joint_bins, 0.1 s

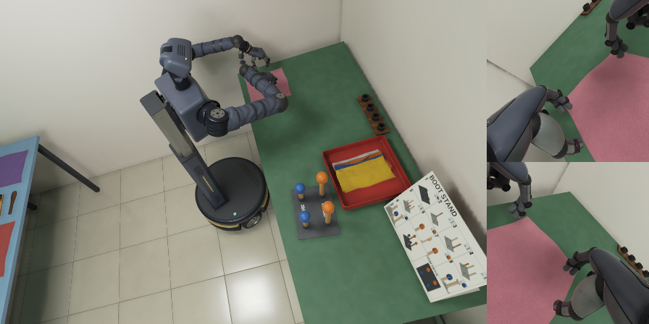R joints 71 8 -90 99 34 -97 99, 504 52 88, 1 -1 -100, 98 -19 1, 53, tips 15 13 125, 24 81 126, 7 81 126, -10 40 66, -21 39 60. L joints 49 51 -53 99 64 -58 3, 576 217 87, 1 -1 -100, -81 58 -1, 53, tips 15 -13 125, 23 -80 125, 6 -81 126, -10 -40 66, -21 -39 60. Torso joints 696. Base. Camera -145 -1153 1489, 14 52 -84, 80 -56 -21

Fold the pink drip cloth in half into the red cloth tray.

124 130 126 126 124 132 129 140 128 128 128 128 128 128 128 128 128 128 128 128 128 128 128 126 124 126 123 125 132 126 139 128 128 128 128 128 128 128 128 128 128 128 128 128 128 128 128 128 128 128
